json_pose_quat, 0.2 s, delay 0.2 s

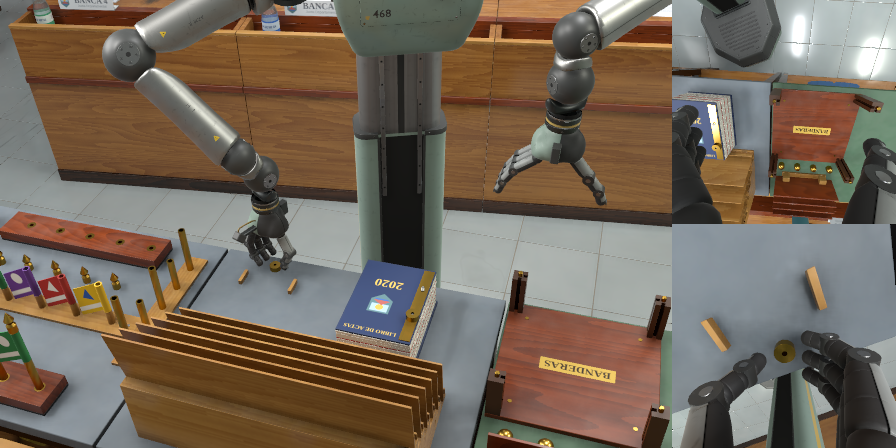R 241 -323 30, 1 1 -100, -66 -75 -2, 38, tips 0 -29 145, 23 27 146, 0 27 147, -23 27 146. L 427 223 303, -2 -3 -100, 38 92 -4, 126, tips 0 93 134, 23 -90 136, 0 -91 136, -23 -91 136. Base. Camera 1560 -166 1165, -78 -1 -62, 4 100 -6
{"right": {"position": [0.241, -0.323, 0.030], "rotation": [0.008, -0.936, 0.352, -0.004], "gripper": 0.038, "thumb": [0.000, -0.029, 0.145], "index": [0.023, 0.027, 0.146], "middle": [0.000, 0.027, 0.147], "ring": [-0.023, 0.027, 0.146]}, "left": {"position": [0.427, 0.223, 0.303], "rotation": [0.008, -0.194, -0.981, 0.019], "gripper": 0.126, "thumb": [0.000, 0.093, 0.134], "index": [0.023, -0.090, 0.136], "middle": [0.000, -0.091, 0.136], "ring": [-0.023, -0.091, 0.136]}, "base": [0.000, 0.000, 0.000]}

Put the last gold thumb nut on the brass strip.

{"right": {"position": [0.242, -0.323, 0.019], "rotation": [0.008, -0.936, 0.351, -0.004], "gripper": 0.039, "middle": [0.000, 0.028, 0.147]}, "left": {"middle": [0.000, -0.090, 0.136], "ring": [-0.023, -0.090, 0.136]}}
